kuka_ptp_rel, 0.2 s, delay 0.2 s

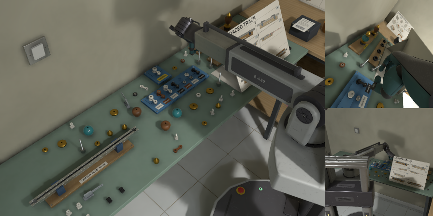R joints 28 83 157 -38 -83 91, 573 -403 139, -1 0 -100, -42 -91 1, 2, tips 18 33 104, 18 63 105, 6 37 86, -8 32 78, -18 32 70. Torso joints 693. Base. Camera 213 867 1203, 26 -61 -74, -92 -39 0

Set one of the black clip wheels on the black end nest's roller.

PTP_REL {A1 2.13, A2 3.47, A3 -12.6, A4 0.40, A5 0.02, A6 -5.65}
GRIP(2.5)
